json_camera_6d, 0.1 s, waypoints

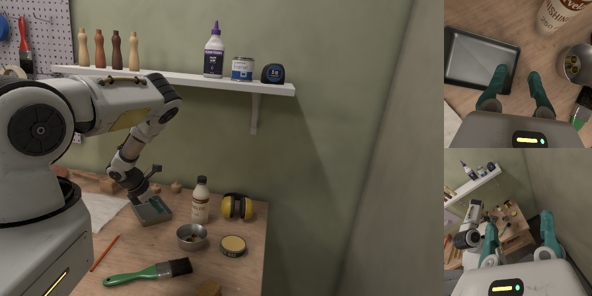R 35 -103 15, 36 9 93, 88 32 -36, 72. L -219 193 895, 40 71 57, 57 30 -77, 36. Camera 552, 8 -95 -31
{"right": {"position": [0.035, -0.103, 0.015], "rotation": [0.328, -0.944, -0.039, 0.875, 0.319, -0.364], "gripper": 0.072}, "left": {"position": [-0.219, 0.193, 0.895], "rotation": [0.719, -0.635, 0.284, 0.567, 0.299, -0.767], "gripper": 0.036}}

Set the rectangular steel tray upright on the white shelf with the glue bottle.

{"right": {"position": [0.035, -0.103, 0.016], "rotation": [0.327, -0.944, -0.039, 0.875, 0.319, -0.364], "gripper": 0.072}, "left": {"position": [-0.221, 0.221, 0.906], "rotation": [0.714, -0.634, 0.298, 0.579, 0.294, -0.761], "gripper": 0.036}}
